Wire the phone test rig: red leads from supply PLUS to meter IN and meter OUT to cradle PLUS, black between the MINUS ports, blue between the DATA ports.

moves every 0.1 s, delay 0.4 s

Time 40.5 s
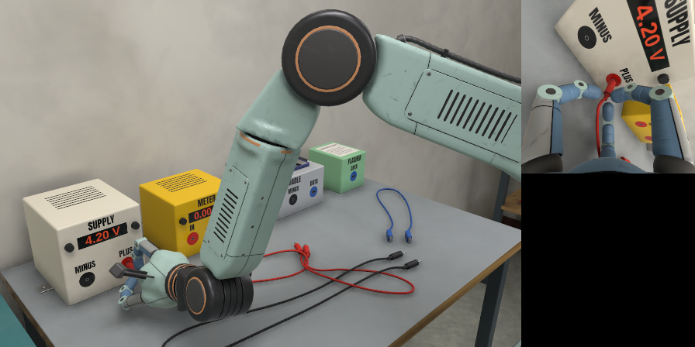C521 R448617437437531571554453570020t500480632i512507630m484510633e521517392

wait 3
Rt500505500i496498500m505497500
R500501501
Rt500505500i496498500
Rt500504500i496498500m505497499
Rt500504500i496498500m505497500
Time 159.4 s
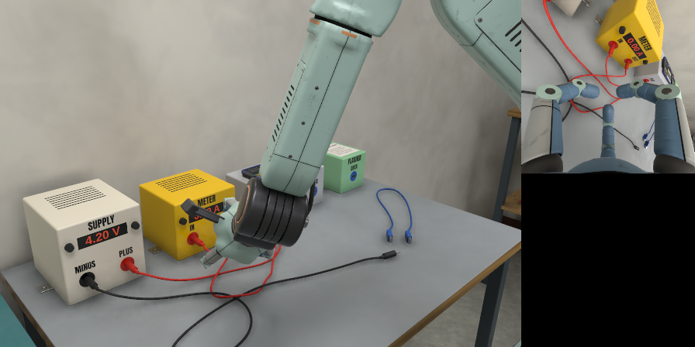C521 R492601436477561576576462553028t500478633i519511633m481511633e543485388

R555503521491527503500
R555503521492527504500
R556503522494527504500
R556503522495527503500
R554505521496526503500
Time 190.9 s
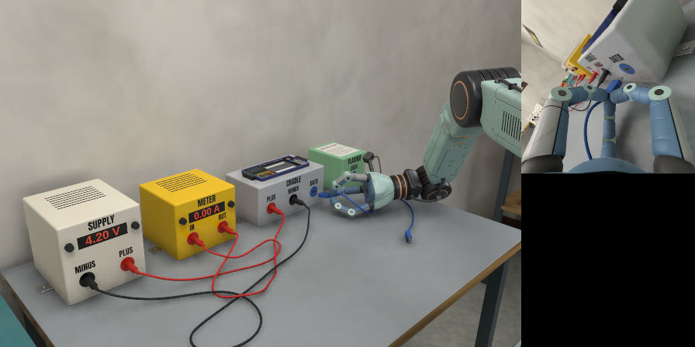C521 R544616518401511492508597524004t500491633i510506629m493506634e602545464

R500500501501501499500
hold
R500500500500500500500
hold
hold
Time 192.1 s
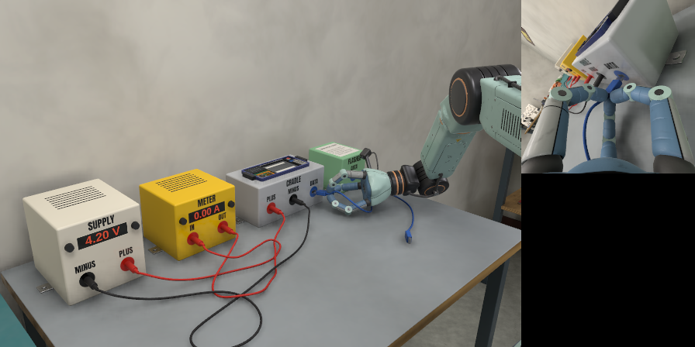C521 R542615521401514495512595527004t500491633i510506629m493506634e601543464

R498500501
hold
R498500501t500507496i499499500m509492493
R498500502t500508495i498498499m510492491
R498500503i497498499m511491491
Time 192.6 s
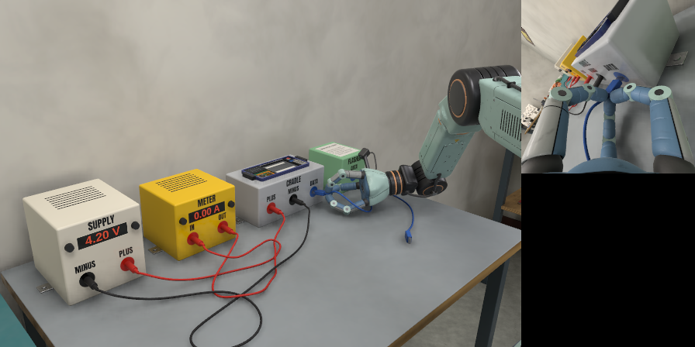C521 R541615521401514495512595527004t500491633i510506629m493506634e601544464

Rt500509494i496498498m511491490
hold
R497500502i498499499
hold
hold
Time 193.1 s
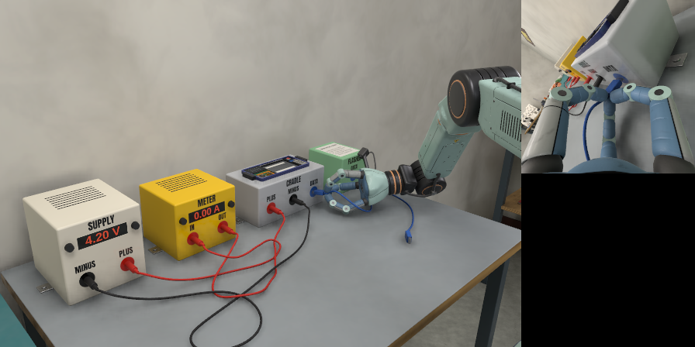C521 R541615521401514495512595527004t500491634i510506629m493506635e601544464

R498501502498505500500
R498502502496511499500
R498503501495515499500
R497504500494517499500
R497504500494518498500
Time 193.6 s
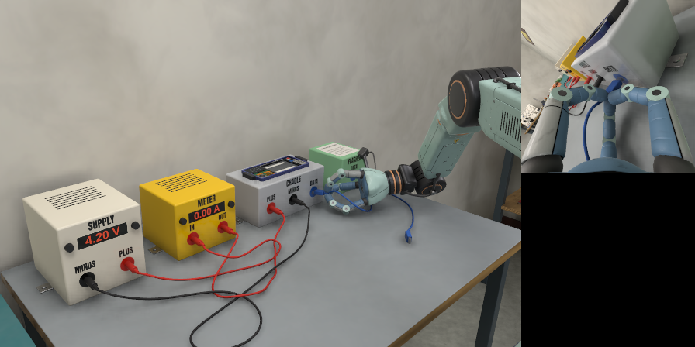C521 R541615521401514495512595527002t500491633i508504628m493507634e601544464

R497504501494518498500
R497504501494517499500
R497503500495515499500
R497502501497509499500
hold
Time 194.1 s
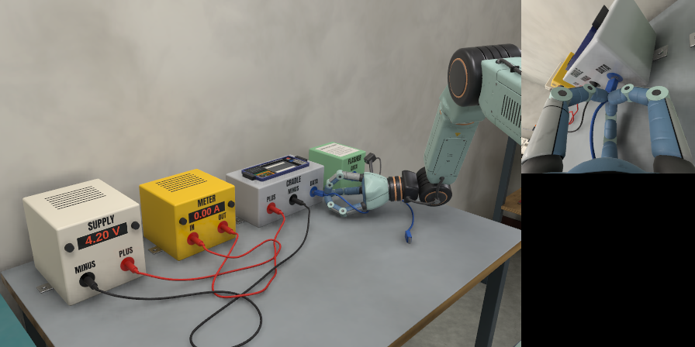C521 R541616521403516520519597514003t500491633i508504628m494509634e598533463

hold
R497501502497506499500
R497500502495512499500
R496500501495515499500t500505498i502502502m504488495
R496501501494517498500
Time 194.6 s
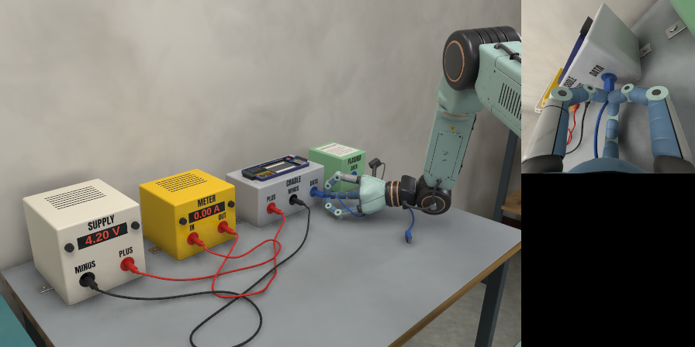C521 R541617521409519538522598504003t500492632i508504628m497511634e595527461

R496502501493518498500
R496501501494518499500
R496501501495516499500
R496502502495514499500
R497501503496509499500
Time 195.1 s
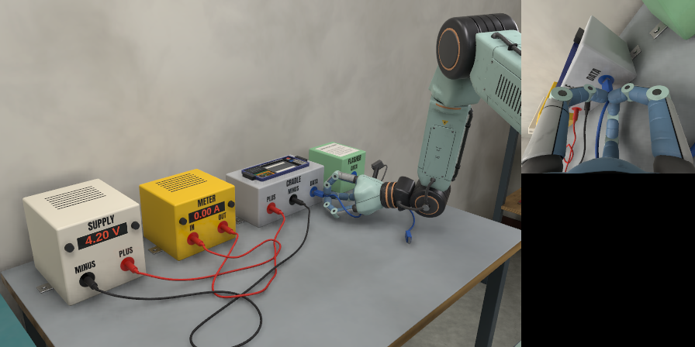C521 R541617522421525557523597490004t500492632i510504629m498511633e588519457

R497501503
hold
hold
R498502501t500504499m503492495
R500501499t500500499i500501502m499495497
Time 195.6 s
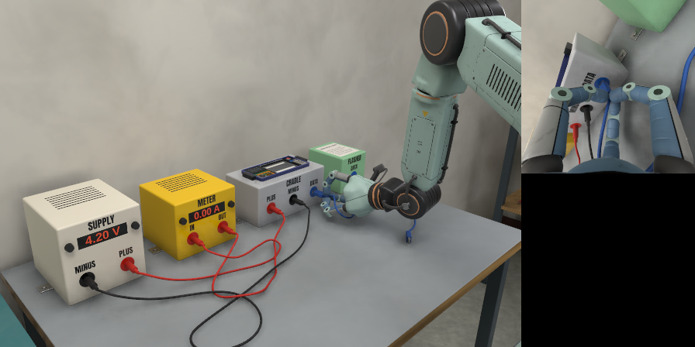C521 R541617522436530571520595477005t500492632i511505630m499512634e582515454

R501501498t500496500i501502502m493498498
R501500497t500494500i502502503m491499499
R501500496m491500500
R501499496m491497500
Rm492496500
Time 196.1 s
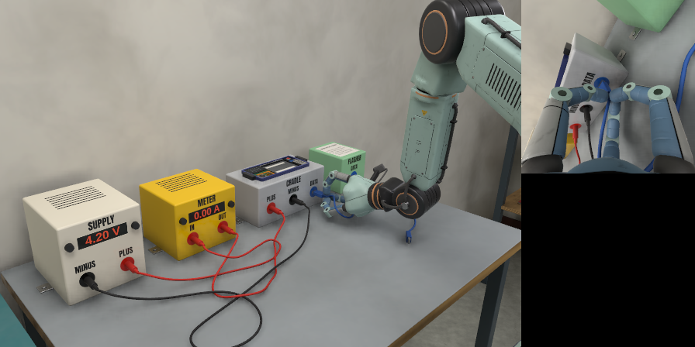C521 R541617521436531571520595477006t500491632i511505630m499512633e582515454

Rm494496500
Rm497497500
hold
hold
Rm501499501
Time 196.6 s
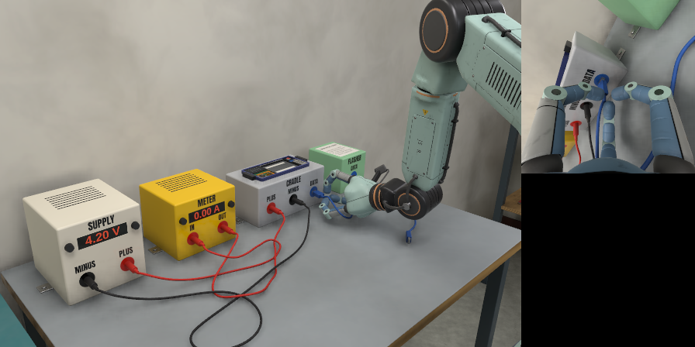C521 R542617520437531571520595477014t500485632i512507633m487508632e582514453

R500500500500496500500
R499500500500490500500m502500501
R499500500500485500500m502501500
R499500500500482500500m503501500
R499501500500480500500m503501499
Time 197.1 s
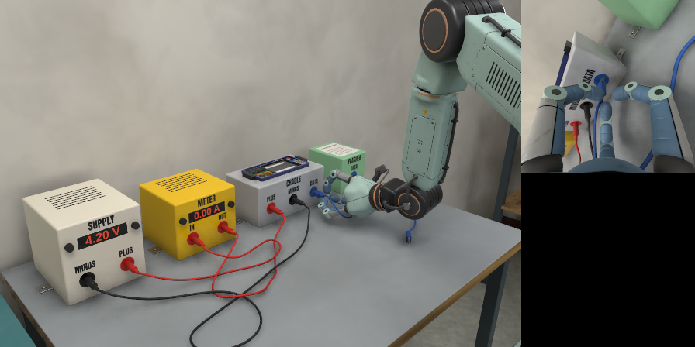C521 R542617520437531571520595477015t500485632i512507633m484506632e582514453

R498501499500480500500
R499500500500485500500m501501500
R500500500500493500500
hold
R500500499
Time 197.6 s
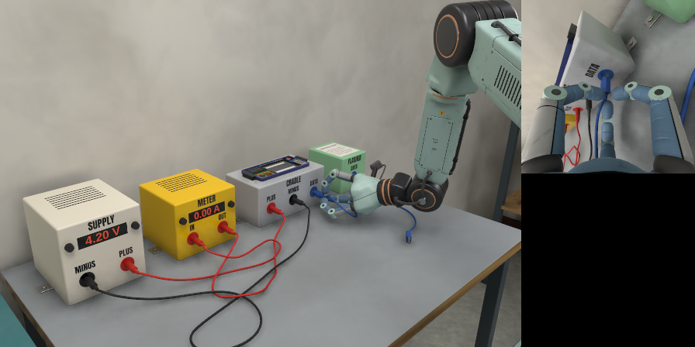C521 R540617519419531551526595483013t500485632i512507633m487506633e590517457

Rm499500500
hold
hold
R499500499506502495500t500505500i495497500m504497500
R498500499511504491500
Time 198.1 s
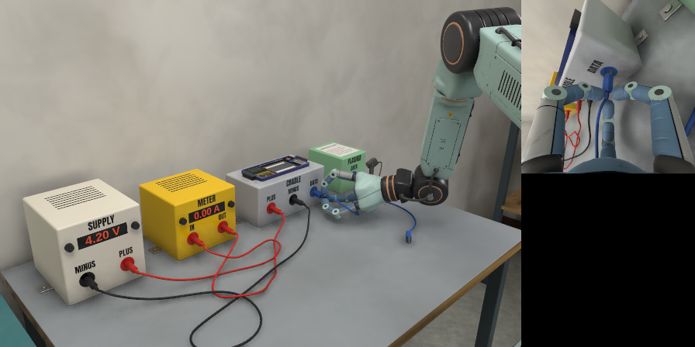C521 R540617519413531539528595487013t500485632i513507633m488507633e592520458

R498500498512505490500m505497500
R499501499510505491500t500499500i499500499m501500499
R499500500506503494500t500502499i496498497m504498497
R499500500t500504498i494497496m506497496
Rt500504498i495497497m505497497
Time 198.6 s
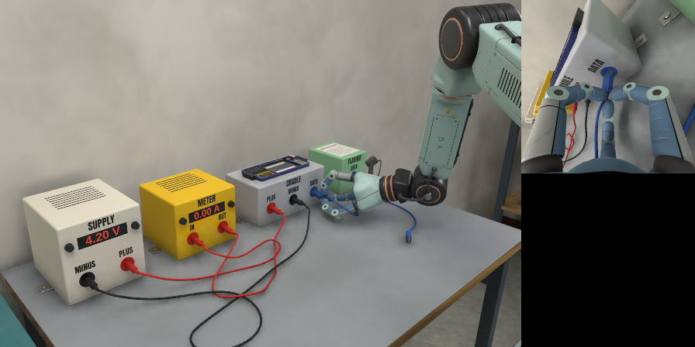C521 R540618519418534546536593496007t500489633i510505633m490506634e590516456

Rt500502499i499499500m503497498
Rm503497498
hold
hold
R501500502499503502500
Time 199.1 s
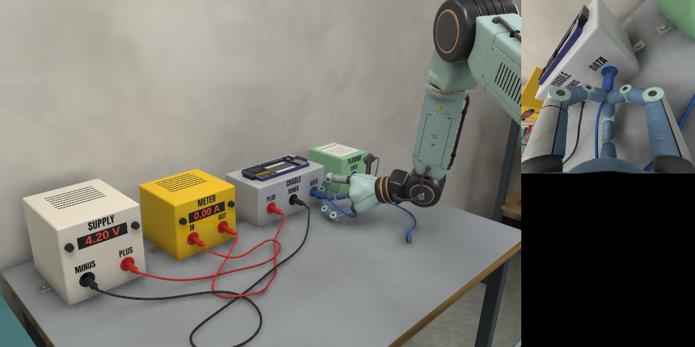C521 R539618518422536551542591501002t500490632i505503631m492506633e588515455

R502500503499507503500
R502500504500509503500
R503500505501511504500
R502501505500511505500
R501501505499511505500t500502499i499499499m504496498
R499500505500508503500t500503499i498499499
R497501504501505502500m504495498
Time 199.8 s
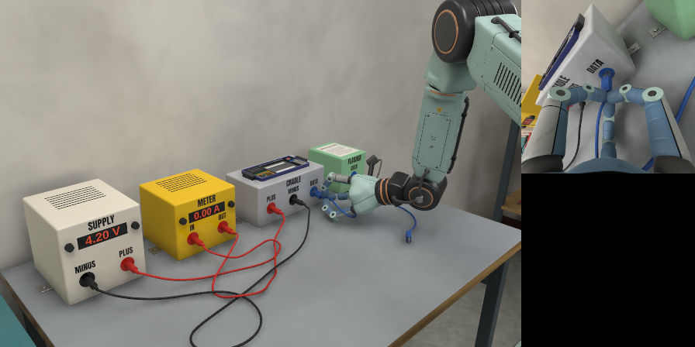C521 R541618519425534557539592497002t500490632i506503631m492506633e587515455

R496501504
hold
hold
hold
hold
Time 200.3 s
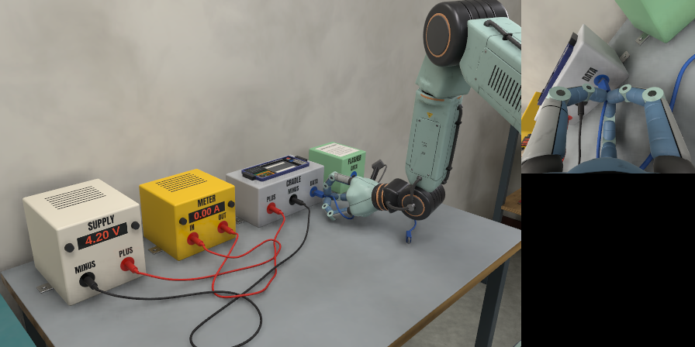C521 R542618521433529569532594492002t500490632i506503631m492507633e584516455

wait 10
R497500503
Rt500503498i497498498m505494496
Rt500507495i492495494m510492492
R496500503t500511492i487492489m515488487
R496499503t500513491i486492487m517487485
R495499504
hold
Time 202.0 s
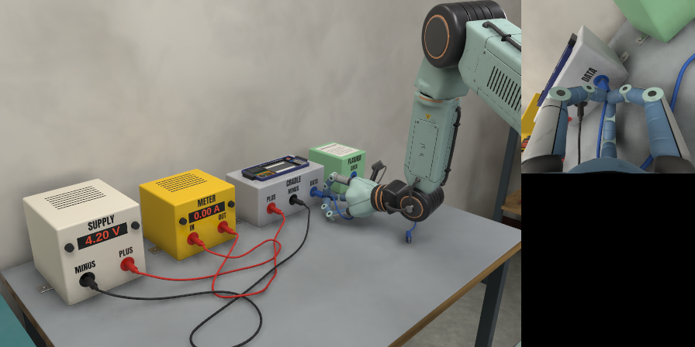C521 R542618521433528569531595492002t500490632i506503631m492507633e583517455

R495500505
R494500506
hold
R496500504
hold
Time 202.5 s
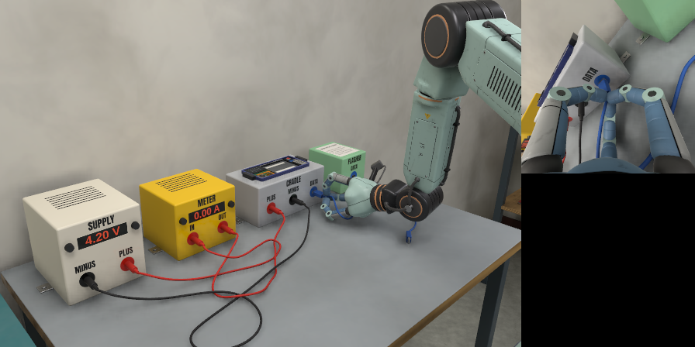C521 R541618521433528569531595492002t500491632i505504631m492508633e583517455

hold
R496500505
R495500506
hold
R494501507
hold
R495501506
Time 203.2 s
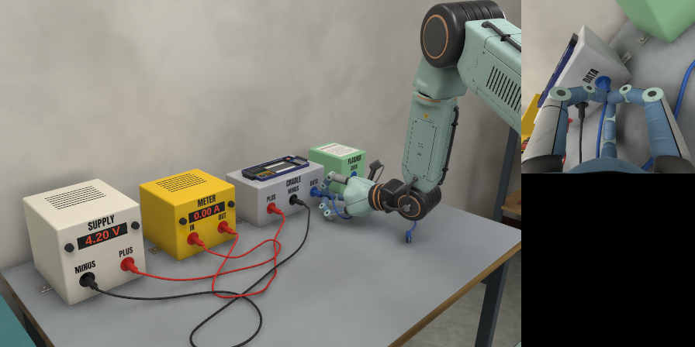C521 R541617522433528569531595492002t500491632i505504631m492508633e583517455

R496501505
R498501503
R499501501
R500501500
R500501500
R501501500
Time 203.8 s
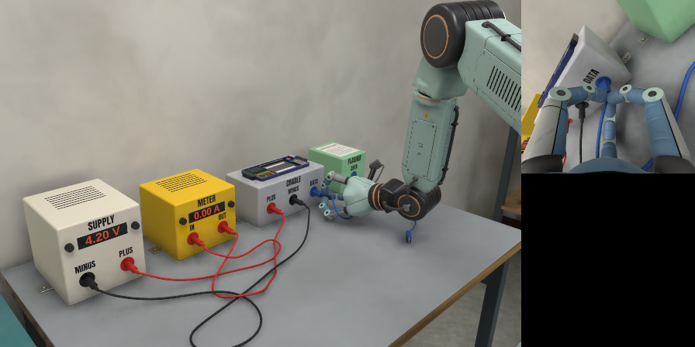C521 R541617522433528569531595492002t500491631i505504630m492508633e583517455

hold
Rt500512491i487492488m516488485
R500500500t500513490i485491486m517487483
hold
Rt500512492i487492489m515488486
Rt500510494i490494492m513490489
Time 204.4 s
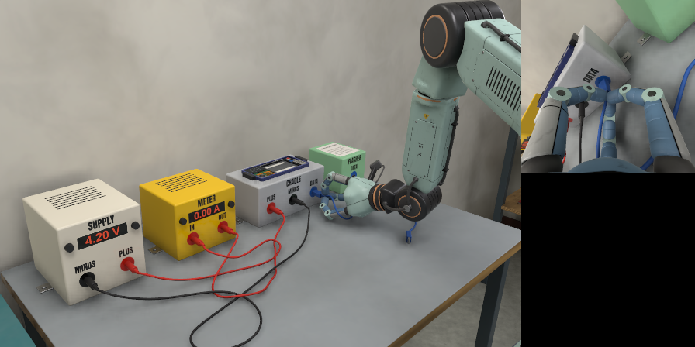C521 R541618521433528569531595492001t500490632i505503631m493507633e583517455

Rt500509494m512490489
Rt500504496i495497495m507493492
Rt500495499i505503499m497499497
Rt500489501i512507501m490503499
Rt500488502i514509502m488505500
R500500500t500491500m488506501
Rt500497500i505503501m491504501
Rt500500499
R500500499500499499500
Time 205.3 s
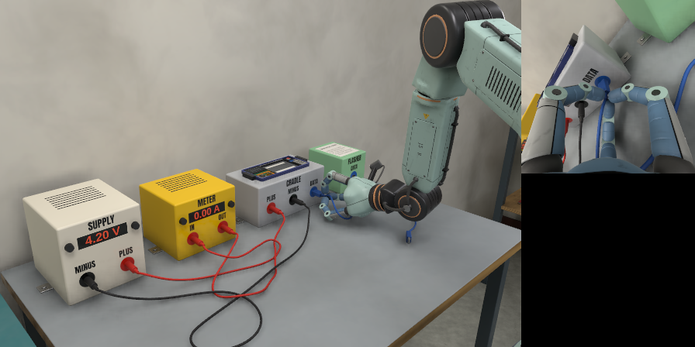C521 R541618522433528569531595492018t500481633i514508632m486509632e583517455

R503499497499495494500
R506497494498490488500
R507496494502484482500m500499500
R506495495506478479500m501499500
R507495497510474478500m502499500
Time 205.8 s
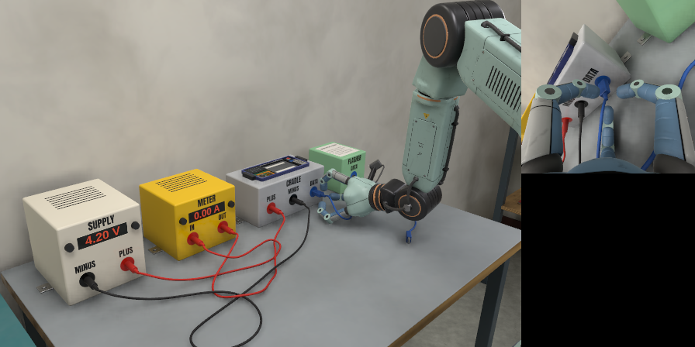C521 R541618521433529568533594492030t500478632i519511632m478512633e583516455

R507495498514472479500
R506496498516472481500m502499500
R505496498516471483500
R505494498516470485500
R505494499516470486500
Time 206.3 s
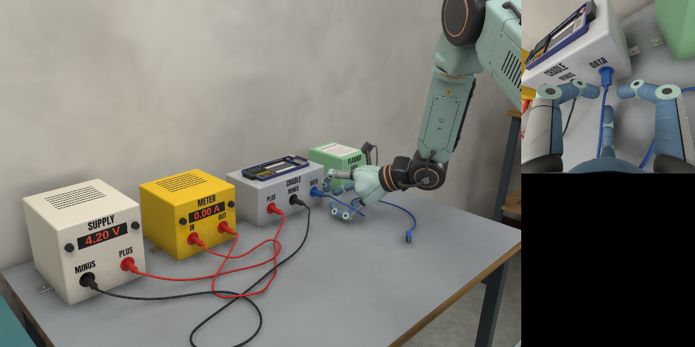C521 R544616518425550543564572526028t500478632i519511633m480511633e591507452

R505494498517470487500
R505493498517469489500
R506493498516468490500
R507494497516467492500
R509494497516467493500
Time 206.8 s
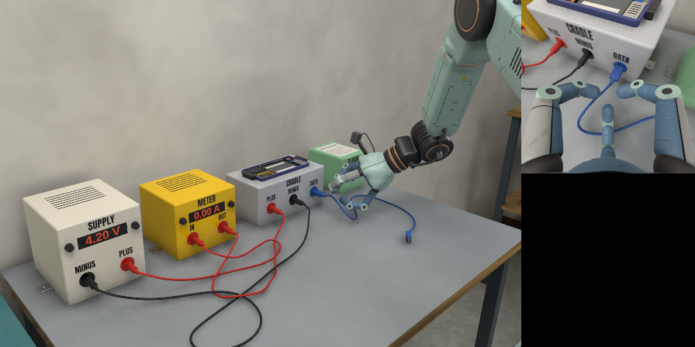C521 R547613517424561521554541574027t500478632i519511633m481511632e594506452

R510494496515466495500
R512493496514466496500
R514493496514466497500
R515494494513466499500
R516495492512465500500
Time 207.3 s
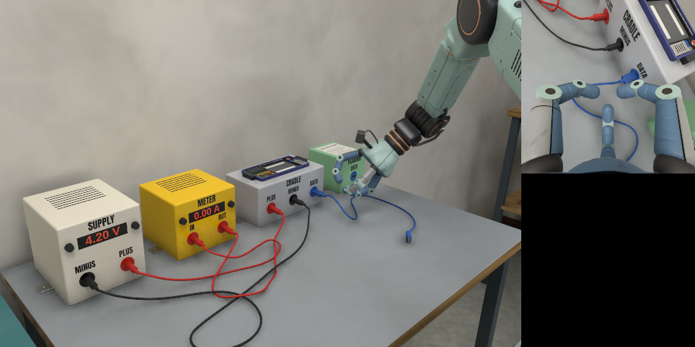C521 R552610514430571493495505600027t500478632i519511633m481511632e596508453

R518496489510465500500
R521499483510464499500
R524502475509464499500
R527503468508464500500
R528505466507463501500
